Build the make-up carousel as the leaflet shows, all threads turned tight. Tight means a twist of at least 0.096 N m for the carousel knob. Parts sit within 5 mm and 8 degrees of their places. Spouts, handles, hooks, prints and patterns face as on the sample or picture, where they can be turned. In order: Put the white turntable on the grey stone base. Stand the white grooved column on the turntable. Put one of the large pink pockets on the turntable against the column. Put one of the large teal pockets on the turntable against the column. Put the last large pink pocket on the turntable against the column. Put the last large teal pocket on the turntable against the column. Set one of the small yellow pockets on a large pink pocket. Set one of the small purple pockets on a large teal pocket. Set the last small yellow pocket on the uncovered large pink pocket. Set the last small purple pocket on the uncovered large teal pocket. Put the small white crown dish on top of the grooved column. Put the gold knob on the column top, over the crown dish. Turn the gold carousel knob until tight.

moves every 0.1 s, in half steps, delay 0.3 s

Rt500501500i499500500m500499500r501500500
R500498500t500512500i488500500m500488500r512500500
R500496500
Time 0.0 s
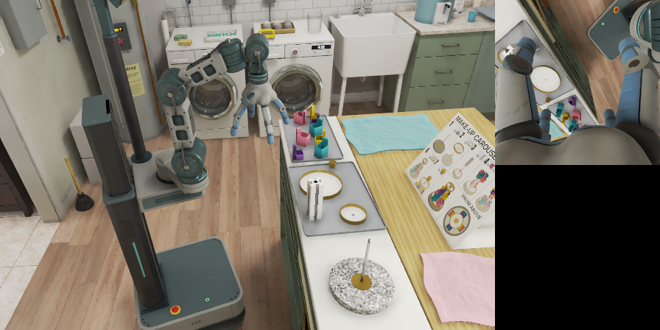C536 R503662525500600500468500595160t500407658i593500658m500593658r407500658e437624527

R500496500t500511499i489500499m500489499r511500499
Rt500511499i490500499m500490499r510500499
Rt500512500i489500500m500489500r511500500
Rt500512500i488500500m500488500r512500500
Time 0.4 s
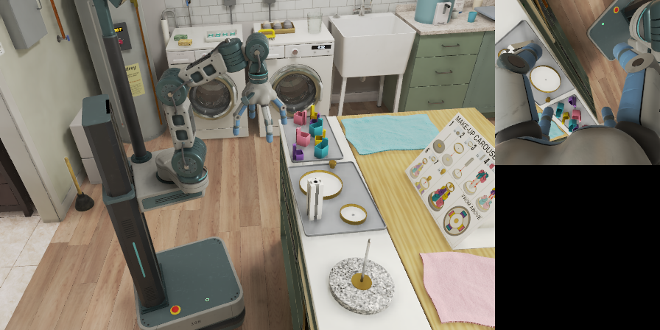C536 R503661525500600500468500595145t500418658i583500658m500583658r417500658e437624527

Rt500513500i488500500m500488500r512500500
Rt500512500i488500500m500488500r512500500
Rt500512500i488500500m500488500r512500500
R500492500t500512500i488500500m500488500r512500500e500494500
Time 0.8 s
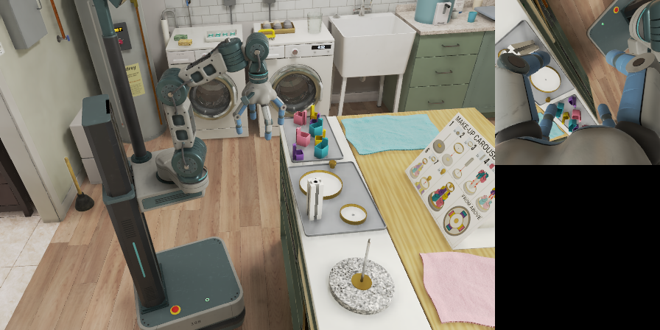C536 R503661525500600500468500595118t500433657i570500658m500570658r430500658e437624527

R500478500t500512500i488500500m500488500r512500500e500480500
R500466500t500512500i488500500m500488500r512500500e500466500
R500466500t500512500i488500500m500488500r512500500e498464500
R500476500t500512500i488500500m500488500r512500500e498474500
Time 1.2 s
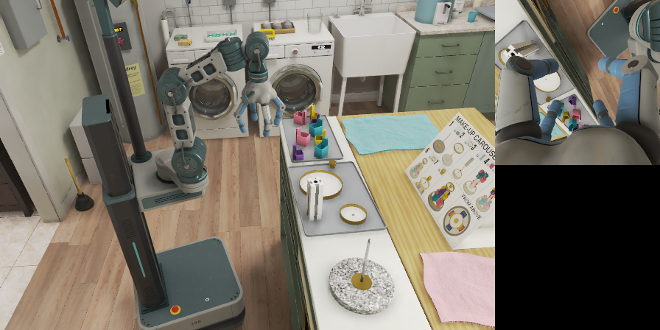C536 R503660525500600500468500595088t500449657i555500658m500555658r445500658e437624527

Rt500512500i487500500m500487500r513500500
Rt500512500i487500500m500487500r513500500
Rt500512500i487500500m500487500r513500500
Rt500505500i487500500m500487500r513500500
